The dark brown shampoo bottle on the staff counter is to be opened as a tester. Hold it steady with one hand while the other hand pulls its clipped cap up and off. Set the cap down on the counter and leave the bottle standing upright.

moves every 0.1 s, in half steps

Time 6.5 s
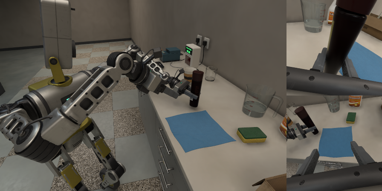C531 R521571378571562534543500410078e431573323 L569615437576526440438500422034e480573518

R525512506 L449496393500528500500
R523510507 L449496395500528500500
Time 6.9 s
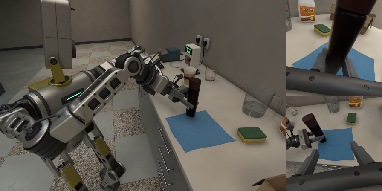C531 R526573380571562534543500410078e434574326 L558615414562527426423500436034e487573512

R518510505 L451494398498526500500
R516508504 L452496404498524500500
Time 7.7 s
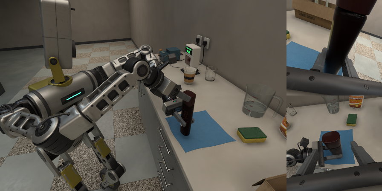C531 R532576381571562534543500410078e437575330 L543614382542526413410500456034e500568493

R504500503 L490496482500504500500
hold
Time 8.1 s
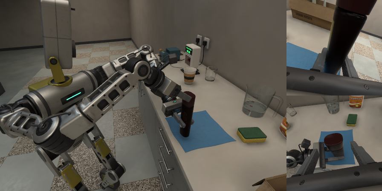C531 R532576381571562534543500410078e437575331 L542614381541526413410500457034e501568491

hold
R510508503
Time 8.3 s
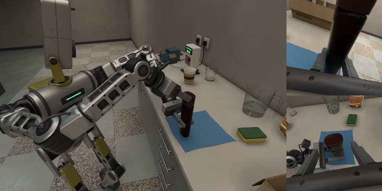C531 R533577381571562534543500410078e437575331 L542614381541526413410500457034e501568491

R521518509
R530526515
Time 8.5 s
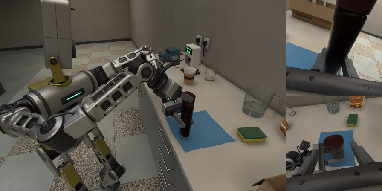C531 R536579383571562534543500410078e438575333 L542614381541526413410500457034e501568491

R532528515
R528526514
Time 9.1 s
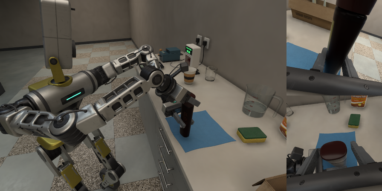C531 R543586386571562534543500410063e442577340 L542614381541526413410500457034e501568491

R502502502500500500460
R500500500500500498490
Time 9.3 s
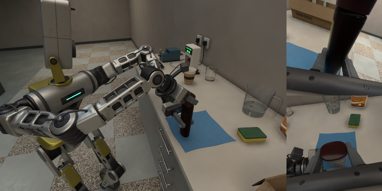C531 R543586387571562534543500410053e443578341 L542614381541526413410500457034e501568491

R500500500500500498490
R500500500500500500490
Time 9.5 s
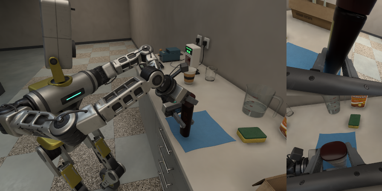C531 R543586386571562534543500410053e443578341 L542614381541526413410500457034e501568491

hold
hold
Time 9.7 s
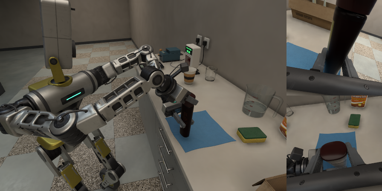C531 R543586387571562534543500410053e443578341 L542614381541526413410500457034e501568491

hold
R500492500
R500486500
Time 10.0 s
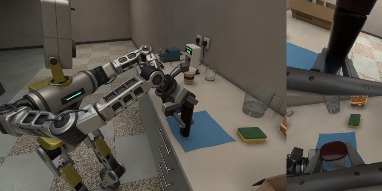C531 R543585386571562534543500410053e443577341 L542614381541526413410500457034e501568491

R500478502
R500472502
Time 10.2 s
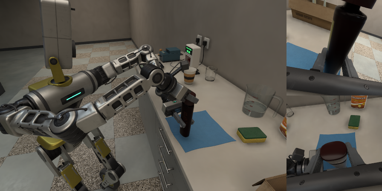C531 R543583387571561534543500410053e443576342 L542614381541526413410500457034e501568491

R500476500
R500474498
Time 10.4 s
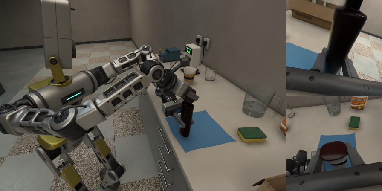C531 R543580387571562534543500410053e443574343 L542614381541526413410500457034e501568491

R500472500
R500470500
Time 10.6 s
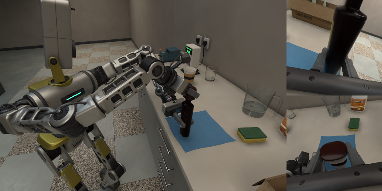C531 R543577387571562534543500410053e443572344 L542614381541526413410500457034e501568491

R498470500
R498474500
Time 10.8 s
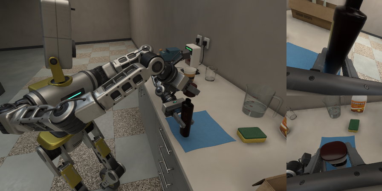C531 R543574387571562534543500410053e443570345 L542614381541526413410500457034e501568491

R500484500
hold
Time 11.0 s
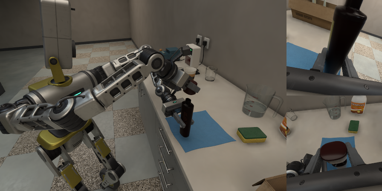C531 R543572387571562534543500410053e443569346 L542614381541526413410500457034e501568491

hold
R505506479500502500500 L509498520
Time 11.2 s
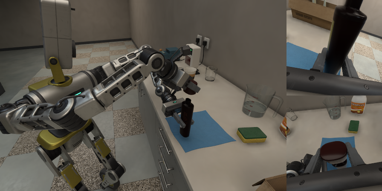C531 R543572387571562534543500410053e443569346 L542614381541526413410500457034e501568491

R513514453500506500500 L518498541500498500500
R520524430500508500500 L531498565500490500500
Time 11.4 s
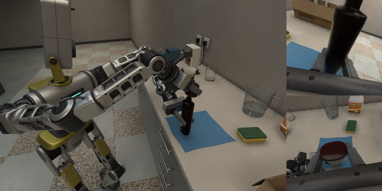C531 R545573382572562532541500409053e443570345 L544614385542526413410500457034e500570495

R523532416500510500500 L541500581500484500500
R523544410500512500500 L547498594500478500500
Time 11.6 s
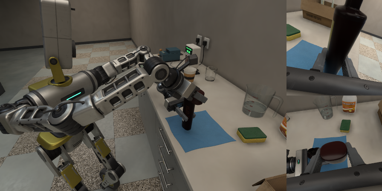C531 R547577373573562530538500407053e442571343 L549614394547526416413500452034e496571501

R525560415500514500500 L552500601500472500500
R521576426500516500500 L553500605500470500500
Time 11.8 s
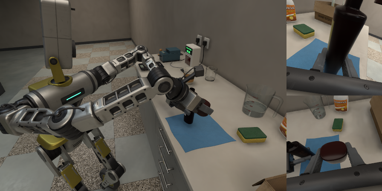C531 R550583363574562526533500406053e442574341 L554614405555526421418500443034e492572507

R515590442500516500500 L555500605500468500500
R510600461500514498500 L555498607500466500500
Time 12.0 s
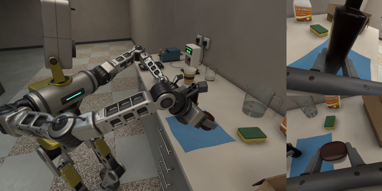C531 R552593357576562522527500404053e442580338 L559614417564526427425500434034e487573512

R506606477500514498500 L555498607500466500500
R504602484500512500500 L555498609500466500500
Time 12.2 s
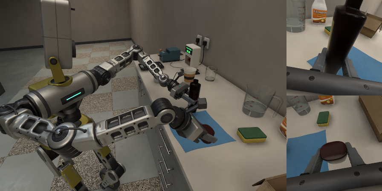C531 R553605354577561518522500402053e441586335 L565614428572526436434499425034e483572516

R504596486500510502500 L554498611502466500500
R501586490 L554498611502468498500
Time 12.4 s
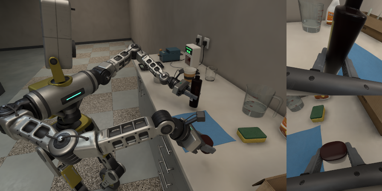C531 R553615352577562515518500402053e440592334 L571614440579526445443499418034e481571517

R499576494 L552498611500472498500
R500562498 L549498606500478500500
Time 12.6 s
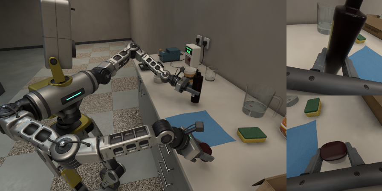C531 R553624352577562514518500402053e440596334 L576614452585526454452500412034e478570519

R500550498 L546498600500486500500
R500536500 L540502587500492498500
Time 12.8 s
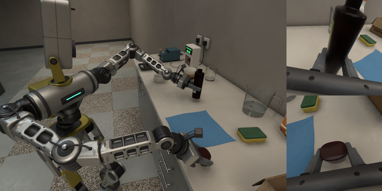C531 R554630352577562514518500402053e440599334 L581614463587526458457500410034e476572521

R500522500 L532510571
R500510502 L523514550
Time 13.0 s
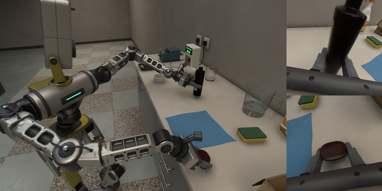C531 R554632352577562514518500402053e440600335 L584616471588526459458500409034e475577523

L515514533
R498504500500500500500 L510516526
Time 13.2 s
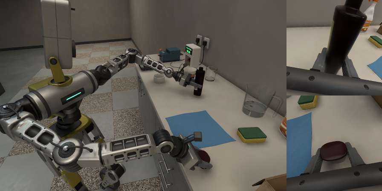C531 R554633352577562514518500402053e440600335 L586617475588526460458500409034e475581524

L509514520500500500500
L506510513
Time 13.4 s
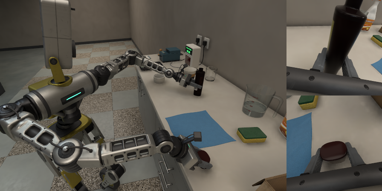C531 R554632352578561514518500402053e439600335 L587619476588526460458500409034e474584524

L503506507500500500500
R500504500
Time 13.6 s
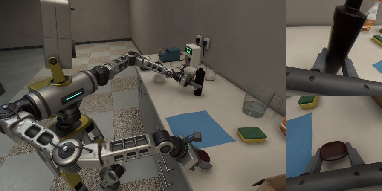C531 R553632352578561514518500402053e439600335 L587619477588526460459500409034e474585524

L502506502
hold
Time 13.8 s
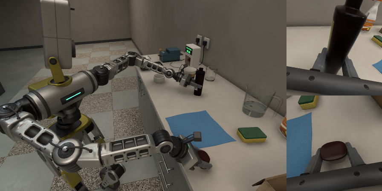C531 R553632352578561514518500402053e439600335 L587619478588526460459500409034e474586524

hold
R502502500 L502500500500500500500
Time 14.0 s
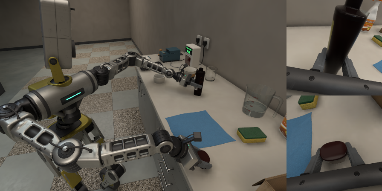C531 R553633352578561514518500402053e439600335 L587619478588526460459500409034e474586524

hold
hold
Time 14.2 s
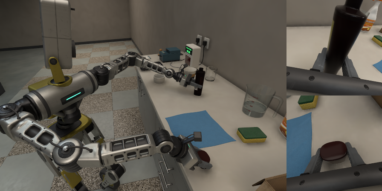C531 R554633352577562514518500402053e439600335 L588619478588526460459500409034e474586524

hold
hold
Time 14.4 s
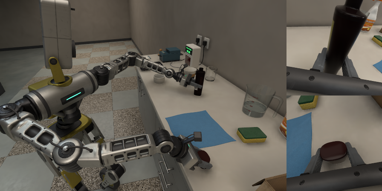C531 R554633352577562514518500402053e439600335 L588619478588526460459500409034e474586524

R500500500
hold
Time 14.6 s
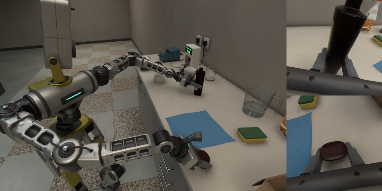C531 R554633352577562514518500402053e439600335 L588619478588526460459500409034e474586524

hold
hold
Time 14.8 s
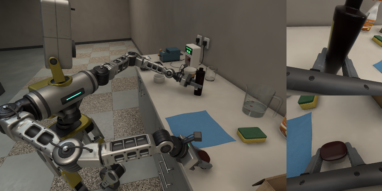C531 R554633352577562514518500402053e439600335 L588619478588526460459500409034e474586524

R500500500500500500528 L500500500500500500530
hold
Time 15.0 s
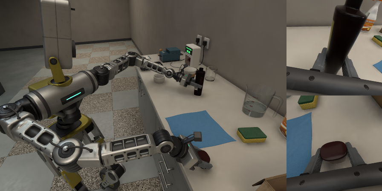C531 R554633352577562514518500402068e439600335 L588619478588526460459500409036e474586524

hold
hold
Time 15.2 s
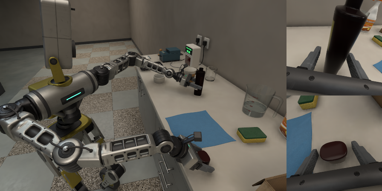C531 R554633352577562514518500402081e439600335 L588619478588526460459500409064e474586524

R496498499 L496500501
R486490498 L483498508
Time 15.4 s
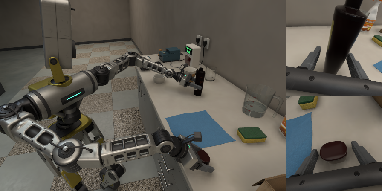C531 R553632352577562514518500402081e439600334 L587619478588526460459500409064e474586524

R473478494 L465494515
R461464492 L452482523
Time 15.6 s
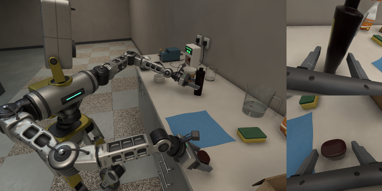C531 R550630351577562514518500402081e437600330 L584619479588526460459500409064e471584526

R455454493 L444474526500502500500
R455448493 L444468526
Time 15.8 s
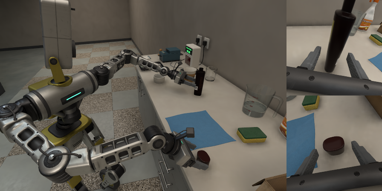C531 R545625350578562514518500402081e433598324 L578616482588526460458500409064e464583529

R460448494 L448466525
R467454493 L454466522
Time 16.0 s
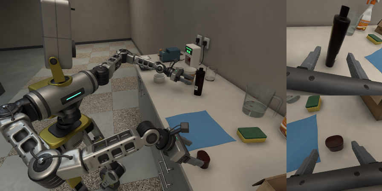C531 R541620349578562514518500402081e430596320 L572612485588526460458500409064e457582531

R473458494 L463468517
R478464497 L472472512
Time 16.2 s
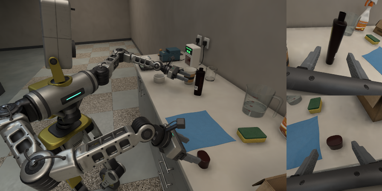C531 R538615349578562514518500402081e428594317 L567609487588526460458500409064e452581533

R484474498 L478478509
R492488499 L489488504
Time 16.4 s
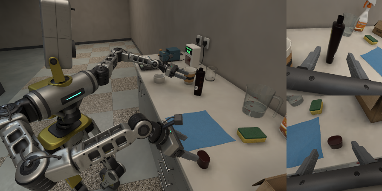C531 R536612348578562514518500402081e427593316 L565606488588526459458500409064e449581533

L498496502
hold
